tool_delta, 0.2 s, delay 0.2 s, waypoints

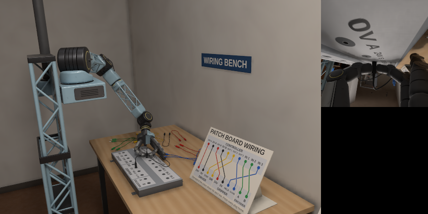R -118 713 1645, 5 62 -79, 99 4 9, 7, tips 0 -17 157, 30 104 173, 0 14 159, -30 100 175. Base. Camera 765, -1 24 97, 100 5 0

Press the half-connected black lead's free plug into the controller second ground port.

R490500480499500501505t500497500i500499500m500502500r500500500 B500500501
